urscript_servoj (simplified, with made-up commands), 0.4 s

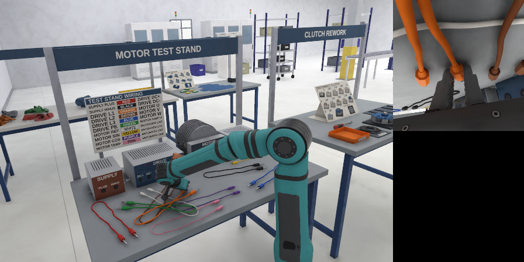R joints -29 -1 121 -48 64 106, 617 141 17, 40 -54 -74, 80 60 0, 16. Base. Camera -438 643 735, 82 -46 -33, -51 -86 -5
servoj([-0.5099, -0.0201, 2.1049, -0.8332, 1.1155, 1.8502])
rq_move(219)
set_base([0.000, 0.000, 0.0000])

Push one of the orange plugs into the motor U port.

servoj([-0.5085, -0.0281, 2.0880, -0.8247, 1.1314, 1.8289])
rq_move(255)
